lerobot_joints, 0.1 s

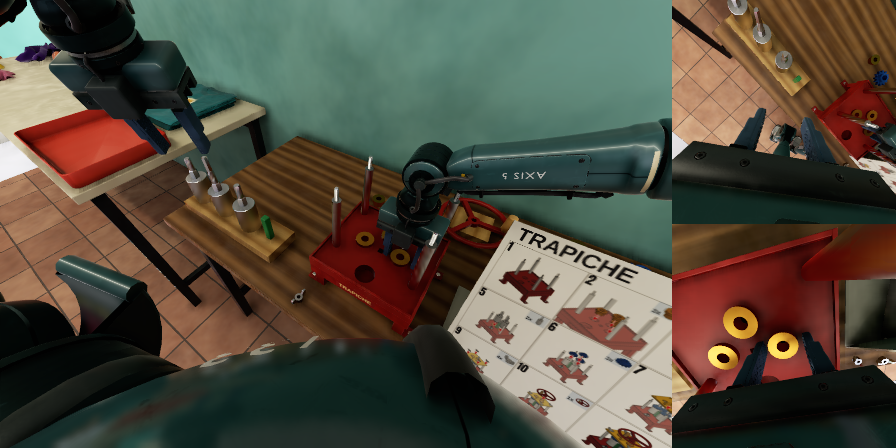R joints 103 11 -115 94 -78 67 -86, 425 -2 119, -1 -1 -100, -26 -96 1, 50. L joints 125 81 -88 128 -77 109 -112, 332 341 355, 26 8 -96, 34 -94 1, 50. Torso joints 327. Base. Head 19 47. Camera 103 26 534, 64 23 -74, 33 -94 0
{"right_j1.pos": 102.5, "right_j2.pos": 10.6, "right_j3.pos": -115.1, "right_j4.pos": 94.2, "right_j5.pos": -78.0, "right_j6.pos": 67.4, "right_j7.pos": -86.4, "right_grip.pos": 46, "left_j1.pos": 124.9, "left_j2.pos": 80.7, "left_j3.pos": -87.9, "left_j4.pos": 128.1, "left_j5.pos": -76.7, "left_j6.pos": 108.5, "left_j7.pos": -111.7, "left_grip.pos": 45, "t1.pos": 327.4, "forward.pos": 0.0, "left.pos": 0.0, "turn_left.pos": 0.0, "pan.pos": 19.5, "tilt.pos": 47.4}

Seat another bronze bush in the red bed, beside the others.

{"right_j1.pos": 102.3, "right_j2.pos": 10.3, "right_j3.pos": -115.2, "right_j4.pos": 93.9, "right_j5.pos": -78.0, "right_j6.pos": 67.4, "right_j7.pos": -86.5, "right_grip.pos": 46, "left_j1.pos": 124.8, "left_j2.pos": 80.7, "left_j3.pos": -87.9, "left_j4.pos": 128.0, "left_j5.pos": -76.8, "left_j6.pos": 108.5, "left_j7.pos": -111.8, "left_grip.pos": 45, "t1.pos": 327.1, "forward.pos": 0.1, "left.pos": 0.1, "turn_left.pos": 0.0, "pan.pos": 19.5, "tilt.pos": 47.4}
